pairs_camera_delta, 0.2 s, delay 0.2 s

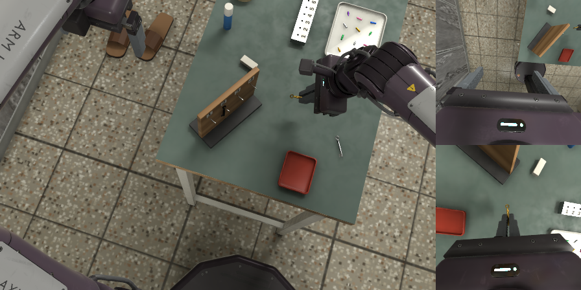R 192 -105 930, -34 12 93, 8 -98 16, 4. L -175 -164 641, -2 27 96, 95 31 -7, 110. Camera 925, 2 -27 -96

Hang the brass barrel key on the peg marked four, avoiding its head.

R: position x=-36 y=+8 z=-20 rotation rx=+8.5 ry=-21.9 rz=+18.8 grip=+1 | L: position x=+0 y=+0 z=+1 rotation rx=+0.1 ry=-0.1 rz=+0.0
